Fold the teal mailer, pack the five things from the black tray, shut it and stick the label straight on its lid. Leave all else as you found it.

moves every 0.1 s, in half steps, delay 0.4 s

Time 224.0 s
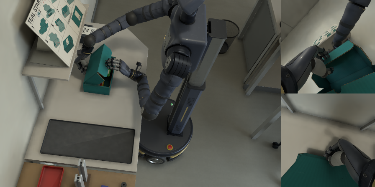C557 R447866522532585457414545525000t514548620i524547625m503549625r487551622l473552609e515810589 L484845523403520511520598498038t515477624i521425625m503422625r487429622l472429609e543837440

Li500504499m501507499
hold
Rt506519488i499486493m503491495 Li500502500m501505500
Rt504512493i500490496m503493496r500497499 Lm501505499
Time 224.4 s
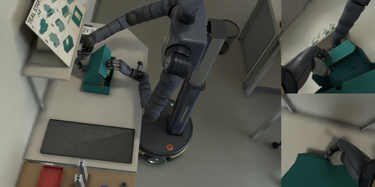C557 R447866523532585457414545525000t512553619i520547624m501550625r488550621l473552609e515810589 L484846522404525511525597498032t515475625i521430626m503427626r487430621l472428609e545837439

Rt503505497i501495499m503495498r500498499 Li500500501
Rt501497500i500499500m502497498r500499500l500501500 Li500498500m500504499
Rt498488504i498505502m501500500r501500500 L497504501499500495500t500503499i500495500m500499500r500497500l501497500
Rt498490504 L497504501498500485500t500506500i500491500m500492501r500494500l501494500
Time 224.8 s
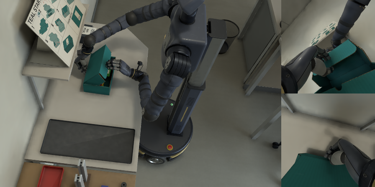C557 R447866523532585457414545525000t512554618i521547624m502550625r488550621l473552609e515810589 L484846522404525511525597498029t515475625i521433625m504430625r487430621l472428609e545837439

Ri500502501 L500506500497500473500i500490500m500490501l500494500
Rt498491503r500499499l500501500 L507510500496500467500t500504500i500494500m500491501
L513516498496500467500i500499500
Rt497490502i501502501r499499500 L515518498495500469500i500503500m500497501
